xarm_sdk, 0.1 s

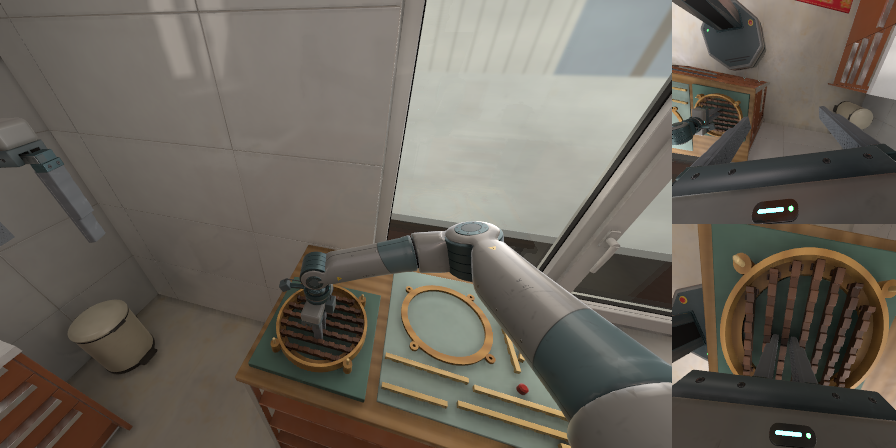R 551 14 47, 0 0 -100, 94 -33 0, 21. L 474 426 499, 0 0 -100, 0 100 0, 128. Base. Camera 143 -3 740, 80 -6 -59, -7 -100 0
right.set_servo_cartesian([551.1, 14.2, 47.1, -179.9, 0.0, 70.6])
right.set_gripper_position(143)
left.set_servo_cartesian([474.4, 426.1, 499.2, -180.0, -0.1, -180.0])
left.set_gripper_position(850)
base.move(0.0, 0.0, 0.0)

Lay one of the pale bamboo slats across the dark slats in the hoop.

right.set_servo_cartesian([550.5, 13.7, 57.6, -180.0, 0.0, 70.7])
right.set_gripper_position(176)
left.set_servo_cartesian([474.5, 426.1, 499.1, -180.0, -0.1, -180.0])
base.move(-0.2, -0.1, 0.0)
